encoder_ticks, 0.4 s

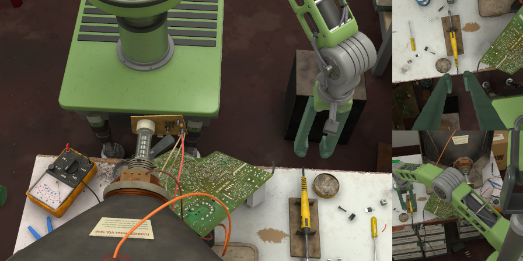R joints -39 66 58 1 57 39, 633 470 167, -2 0 -100, 0 -100 0, 30. Torso joints 99. Camera 1283 237 1255, -53 -3 -85, -6 100 0
1600,2799,2705,2061,2698,2491,30,99

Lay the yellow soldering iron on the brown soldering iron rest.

done
